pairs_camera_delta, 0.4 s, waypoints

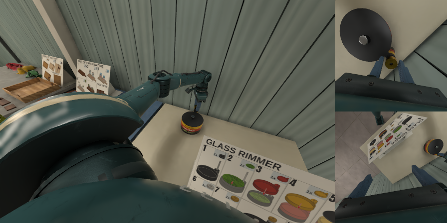R 381 -47 173, 0 75 66, -65 -50 57, 110. L 194 -33 744, -2 75 66, -3 -66 75, 40. Base. Head 50 41. Camera 1421, 0 -75 -66

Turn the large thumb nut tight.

R: position x=+0 y=+0 z=+0 | L: position x=+0 y=+0 z=+0 rotation rx=+1.0 ry=-40.7 rz=-35.7 | base forward=+0 left=+0 turn_left=+0.0
